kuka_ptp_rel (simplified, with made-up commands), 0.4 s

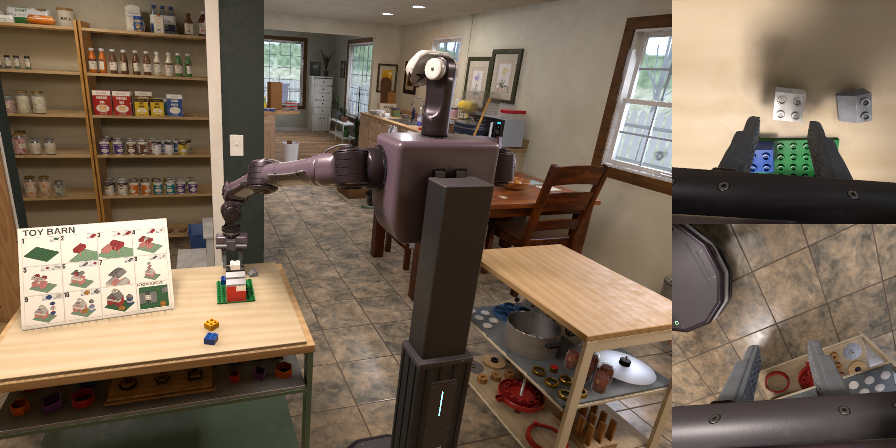R joints 80 39 -100 85 -73 -6 63, 509 -204 123, 0 0 -100, 96 -30 0, 44. L joints 73 46 -103 37 -64 13 -101, 537 513 67, 0 0 -100, -12 -99 0, 44. Torso joints 886. Base. Camera -1032 598 789, 90 -28 -33, -28 -96 5

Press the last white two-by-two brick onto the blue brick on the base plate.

R: PTP_REL {A1 0.03, A2 0.22, A3 0.04, A4 0.52, A5 -0.03, A6 -0.17, A7 0.27}
L: PTP_REL {A1 -0.81, A2 -5.59, A3 -2.28, A4 -8.36, A5 0.09, A6 3.66, A7 -2.43}
L: GRIP(50.5)
